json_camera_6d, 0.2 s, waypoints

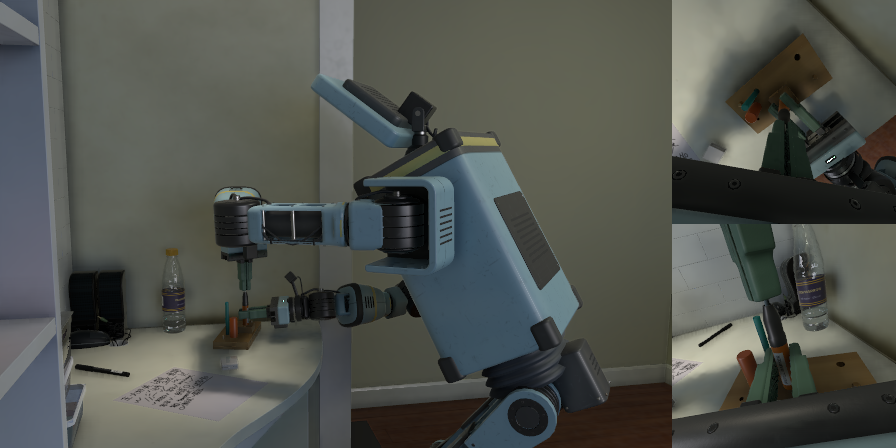R -243 236 1584, -100 9 -4, -5 -13 99, 14. L -238 161 1574, 0 99 13, 82 -8 57, 2. Base. Camera 506, 0 -99 -13
{"right": {"position": [-0.243, 0.236, 1.584], "rotation": [-0.082, -0.987, -0.136, -0.054, -0.132, 0.990], "gripper": 0.014}, "left": {"position": [-0.238, 0.161, 1.574], "rotation": [-0.572, -0.110, 0.813, 0.820, -0.077, 0.567], "gripper": 0.002}, "base": [0.000, 0.000, 0.000]}

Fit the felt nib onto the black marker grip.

{"right": {"position": [-0.244, 0.236, 1.585], "rotation": [-0.084, -0.987, -0.135, -0.053, -0.131, 0.990], "gripper": 0.000}, "left": {"position": [-0.238, 0.158, 1.574], "rotation": [-0.573, -0.110, 0.812, 0.820, -0.078, 0.567], "gripper": 0.000}, "base": [0.000, 0.000, 0.000]}
